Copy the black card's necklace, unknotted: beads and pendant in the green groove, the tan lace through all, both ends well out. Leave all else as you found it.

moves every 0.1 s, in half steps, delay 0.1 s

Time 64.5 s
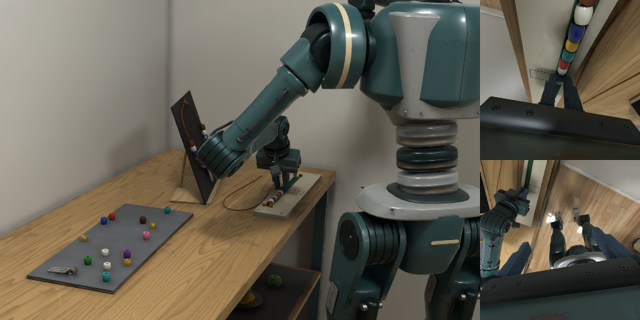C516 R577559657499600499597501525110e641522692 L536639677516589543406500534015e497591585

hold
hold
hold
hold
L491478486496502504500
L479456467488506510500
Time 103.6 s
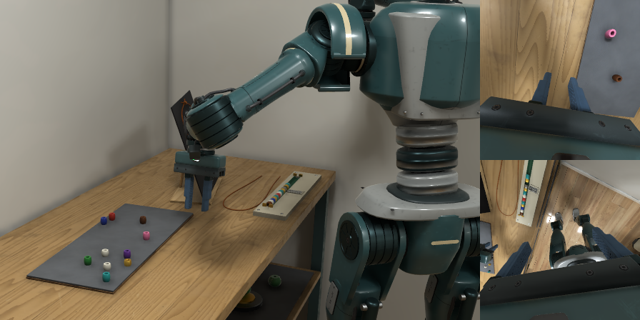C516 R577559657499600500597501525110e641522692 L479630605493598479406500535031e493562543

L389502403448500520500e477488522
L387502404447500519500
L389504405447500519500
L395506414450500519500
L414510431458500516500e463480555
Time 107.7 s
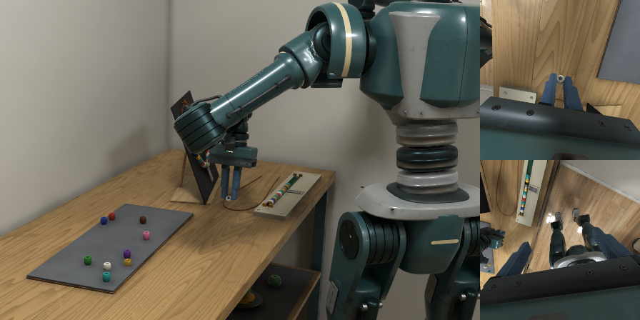C516 R577559657499600500597501525110e641522692 L502630631495599487406500534014e487574565

L581500616536500487500
L577500617535500489500
L574500617533500487500e549564562
L571500617533500487500
L571500617533500487500
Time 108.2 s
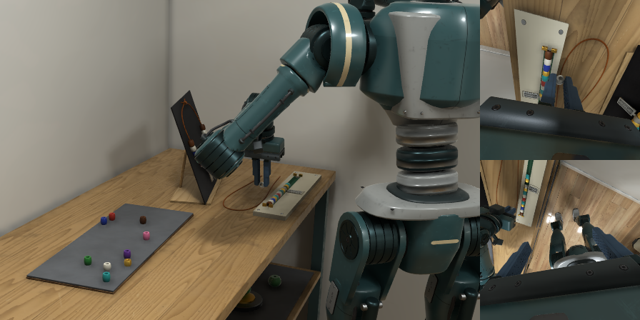C516 R577559657499600500597501525110e641522692 L523630660507598518406500534014e497591580

L568504618535500489500
L564508611532500489500
L552514589525500491500
L534518561518500495500
L517514532
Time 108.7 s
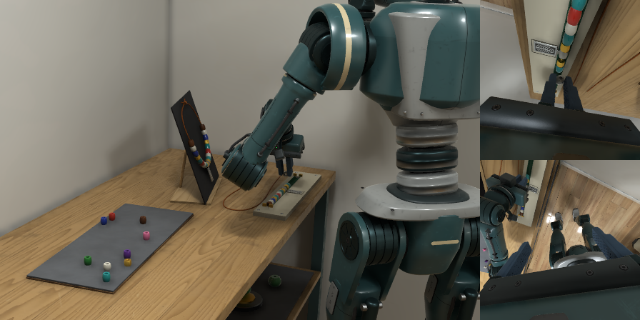C516 R577559657499600500597501525110e641522692 L540632688516589543406501534014e510601594

hold
hold
hold
hold
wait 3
L499516501
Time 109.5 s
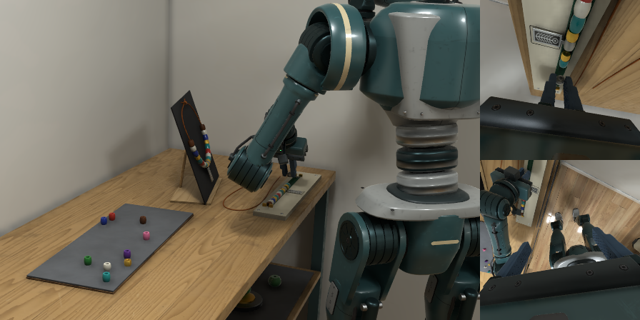C516 R577559657499600499597501525110e641522692 L542634692517587547406500534014e512602596

L500530503501500499500
L501532501
L500524500500500500511
L500514500
L500506500
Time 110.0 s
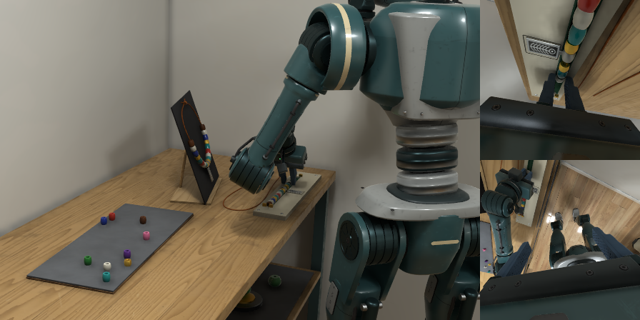C516 R577559657499600500597501525110e641522692 L542640693517587547406500534022e513602595

hold
hold
hold
L489476482499502501500
L476452459496502504500
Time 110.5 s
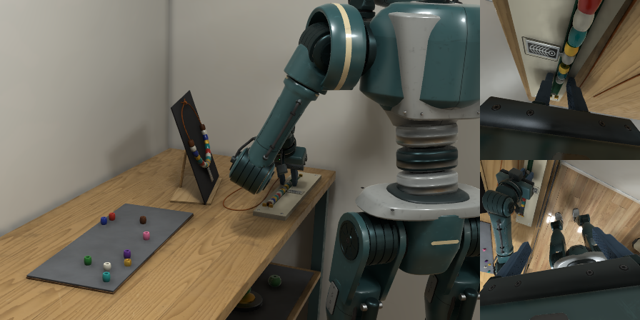C516 R577559657499600499597501525110e641522692 L542640692517587547406500534025e513602595

L456450427493504507500
L442462400489506509506
L432480385486508512500
L426494383485510513500e441434405
L418500383482512516500e443420409
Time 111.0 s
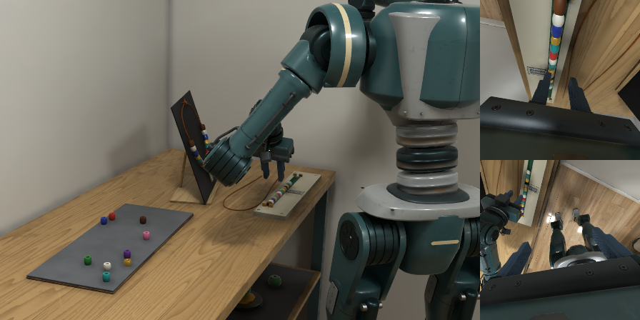C516 R577559657499600499597501525110e641522692 L528630669512591539408495540031e500593580

L411502387480514519500e443406420
L402502393475514524500e447398437
L396502401473516527500e453396454
L386502408469520531500e459402470
L376502419466522534500e466416487
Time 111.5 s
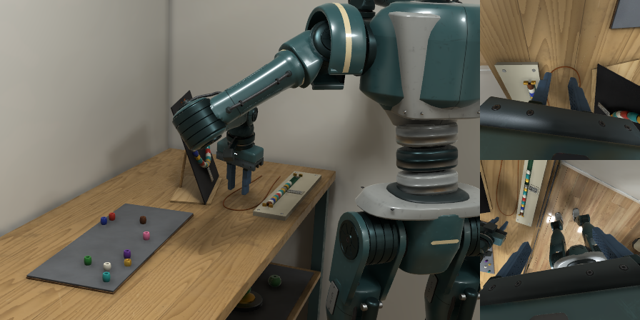C516 R577559657499600499597501525110e641522692 L503630641496598518417487554031e486569560

L370502432462524538500
L368502443461526540500
L368500454459526541500
L371500463459526541500
L373500472459526541500e482484540
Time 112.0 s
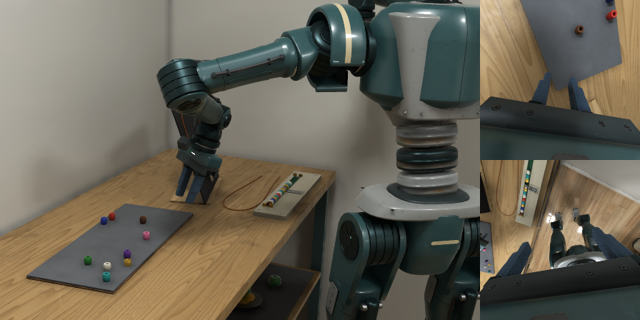C516 R577559656499600500597501525110e641522692 L469631625463592489437484576031e477550563

L377500479461526540500e501532520
L385504483462526538500e512558508
L388508486462526538500
L408512491470520532500
L433514496478516524500
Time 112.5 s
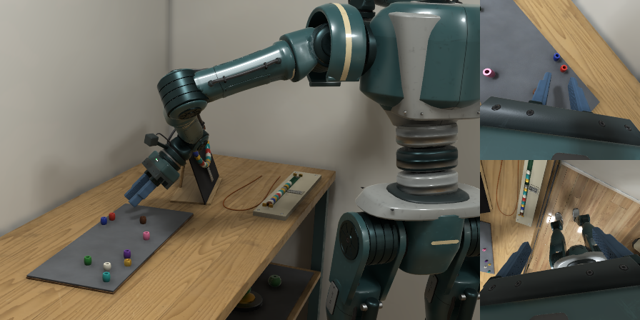C516 R577559656499600500597501525110e641522692 L437631620430566473461496592031e477556570

L465512497488510513500
L489506498495504506500
L500502500
hold
L500504500
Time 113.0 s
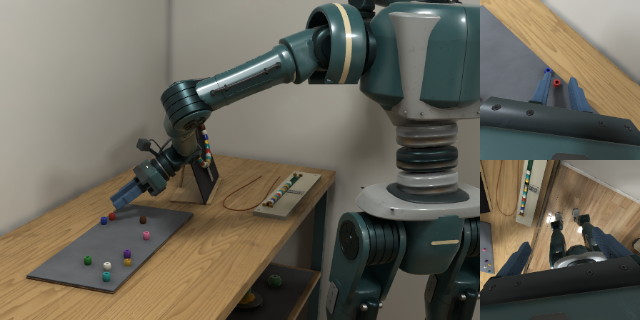C516 R577559657499600500597501525110e641522692 L431633620423557472466500594031e478562571

L497520497
L494538495
L494538495
L497526497
L499514499501500499500
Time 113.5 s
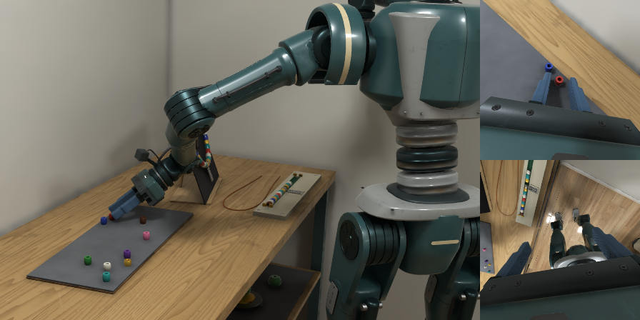C516 R577559657499600499597501525110e641522692 L430640619423557472466500594031e480566572

hold
hold
L500502500500500500481
hold
hold
